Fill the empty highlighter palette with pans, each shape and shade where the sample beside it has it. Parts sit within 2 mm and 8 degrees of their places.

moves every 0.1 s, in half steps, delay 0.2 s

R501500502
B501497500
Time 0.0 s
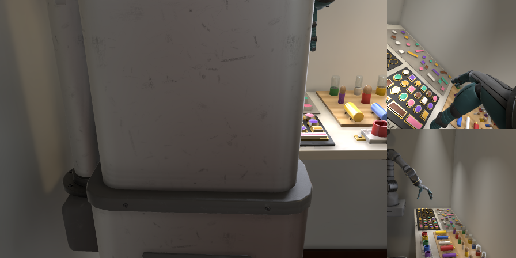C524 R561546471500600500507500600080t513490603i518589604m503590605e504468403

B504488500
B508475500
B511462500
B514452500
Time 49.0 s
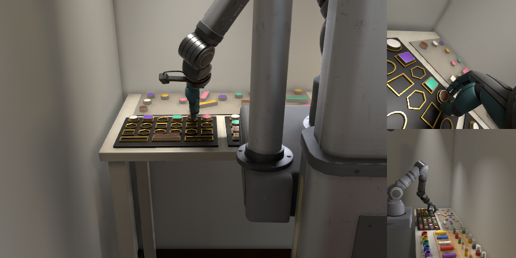C524 R497597495500600500502500600028t513519605i518560605m504560606e550490464

hold
R501496497
R502488499
R502478499
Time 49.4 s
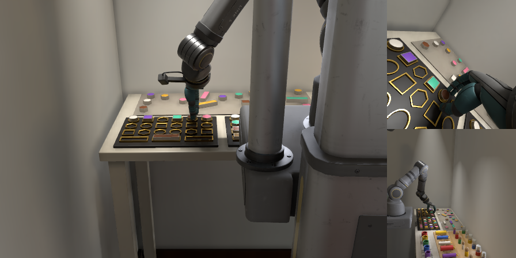C524 R497597494500600500502500600028t513519605i518560605m504560606e550490464

R502478499
hold
hold
hold
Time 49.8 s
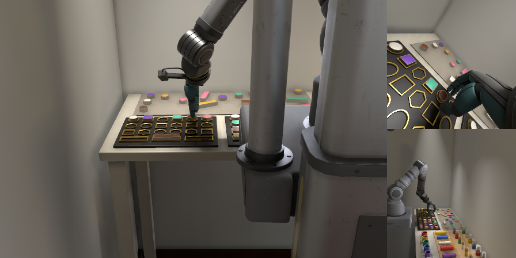C524 R497594493500600500502500600028t513519605i518560605m504560606e551489462

hold
R501494502
R500490504
R499484514
R496482528t500498500i500502500m500502500
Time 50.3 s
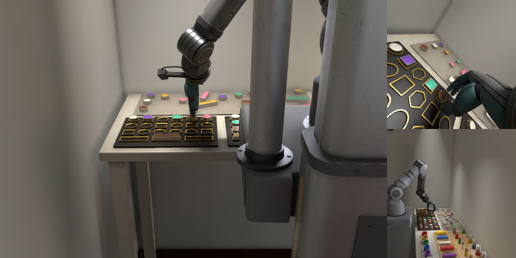C524 R497594493500600500502500600028t513519605i518560605m504560606e551488462

R491484555
R485488581
R482494602
R481496612
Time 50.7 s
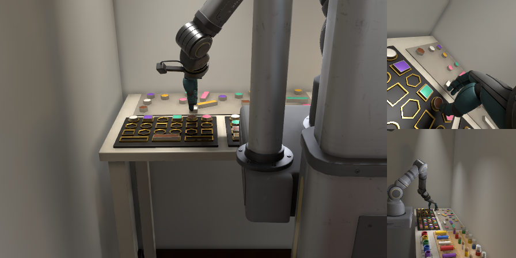C524 R496591498500600500502500600031t512518605i518561605m504561606e552488462

R478498616
R478498616
R479500606
R484504591
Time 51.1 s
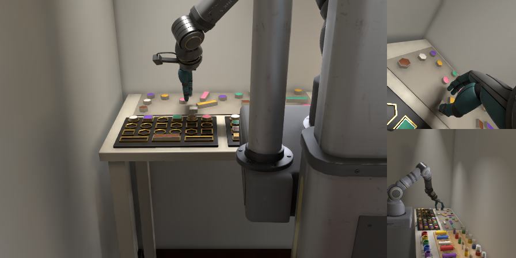C524 R492591515500600499502501600032t512517605i518562605m504562606e552493467

R490506564
R494508541
R498506520
R501504509
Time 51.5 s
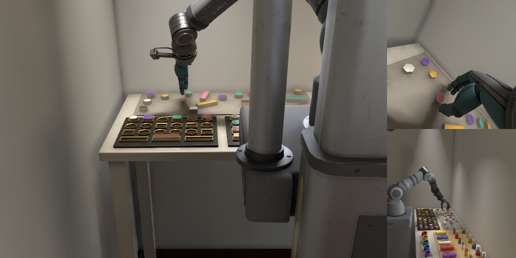C524 R489592529500600499502501600032t512517605i518562605m504562606e550501472

R502502503
hold
hold
hold
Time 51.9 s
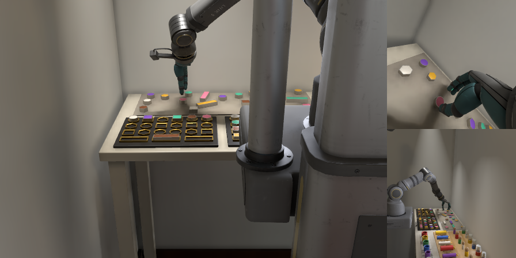C524 R489593531500600499502501600032t512517605i518562605m504562606e549503473

R502512499
R502524496
R502534496
R502536496t500504500i500497500m500496500
R502532499t500506500i500495500m500494500
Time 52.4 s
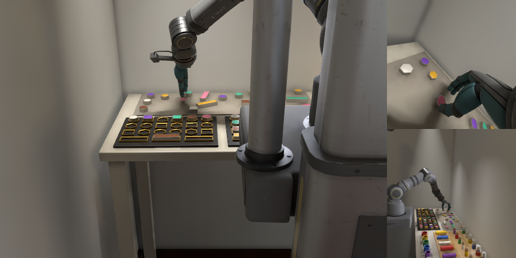C524 R489595531500600500502500600032t512517605i518562605m504562606e549504473

R502522499t500506500
R503514501t500506500i500495500m500494500
Rt500505500i500495500m500494500
Rt500500499i500495500m500494500
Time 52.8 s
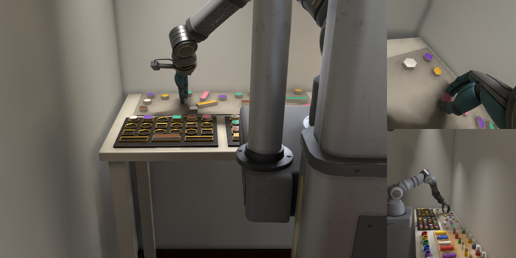C524 R489600530500600500502500600021t513522605i518557605m504556606e548506474

Rt500504499i500498500m500499499
R502500499t501509497i500497498m500498498
Rt501514497i499495498m500498498
R500496500
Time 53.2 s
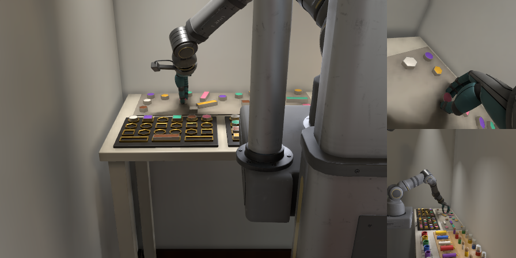C524 R489600531500600500502500600019t512522605i518555606m504554606e547507474

R500486500t501511497i499494498m500496498
R501472497i500493498
R501458486500498500500t500506498i500495499m500496499
R500450469500492500500t500507498m500497499
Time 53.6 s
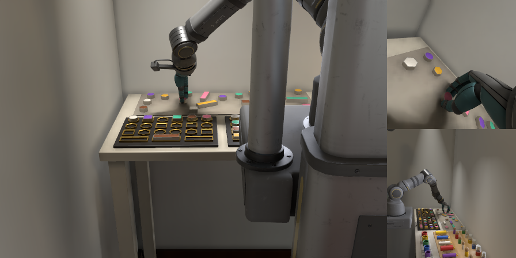C524 R489599530500600500502500600017t513525604i517556605m503555605e547507474

R497456437500482500500e523448477
R495468405500474500500
R495482379500468500500
R494492366500464500500
